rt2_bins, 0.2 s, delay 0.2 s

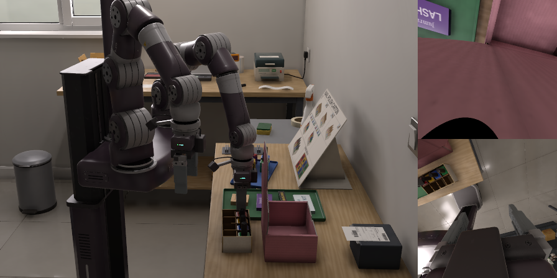R 259 -360 290, 0 0 -100, 0 -100 0, 94. L 349 -60 81, 0 -2 -100, 21 -98 2, 16. Base. Camera 558 -1494 821, -20 92 -34, 98 21 -1

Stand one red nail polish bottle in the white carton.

0 128 128 128 128 128 128 0 128 128 128 128 128 128 175 128 128 128
